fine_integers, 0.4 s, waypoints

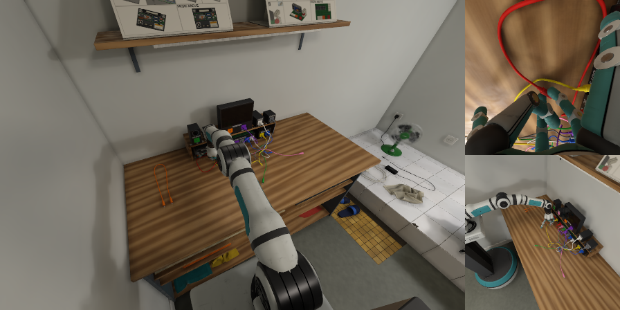R 809 -88 23, 8 -14 -99, 50 -85 16, 27, tips 0 28 100, 111 -37 130, 10 14 147, -12 14 146, -112 -36 130. Base. Camera 20 153 835, 67 -30 -68, -41 -91 0
80930,-8821,2342,28828,7880,620,2681,0,2830,10040,11117,-3662,12985,991,1448,14686,-1192,1397,14638,-11164,-3576,12973,0,0,0

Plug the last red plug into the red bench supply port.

80849,-8887,3857,28838,7848,625,1239,0,2813,9980,11142,-3678,12961,3,1151,14286,-296,1318,14368,-11196,-3579,12947,-4,0,1
